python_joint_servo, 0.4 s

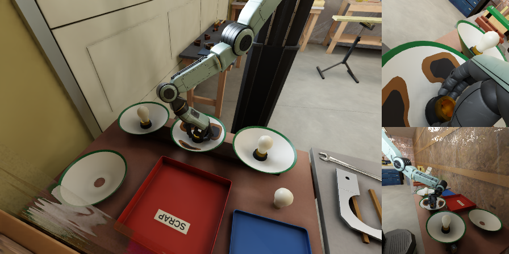R joints 41 35 38 24 -101 -141, 482 -262 877, 1 0 -100, -14 99 0, 45, tips 18 22 148, 31 86 150, 9 88 150, -13 52 67. Torso joints 838. Base. Camera 1023 -114 1460, -69 -23 -69, -32 95 -1
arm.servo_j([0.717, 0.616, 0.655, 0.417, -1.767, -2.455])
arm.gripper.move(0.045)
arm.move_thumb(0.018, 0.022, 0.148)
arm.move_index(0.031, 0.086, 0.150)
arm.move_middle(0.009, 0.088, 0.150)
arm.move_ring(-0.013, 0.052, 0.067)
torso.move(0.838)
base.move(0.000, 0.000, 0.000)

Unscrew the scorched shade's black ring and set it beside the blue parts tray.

arm.servo_j([0.686, 0.680, 0.537, 0.348, -1.765, -2.575])
arm.gripper.move(0.048)
arm.move_thumb(0.018, 0.021, 0.148)
arm.move_index(0.031, 0.088, 0.150)
arm.move_middle(0.008, 0.090, 0.150)
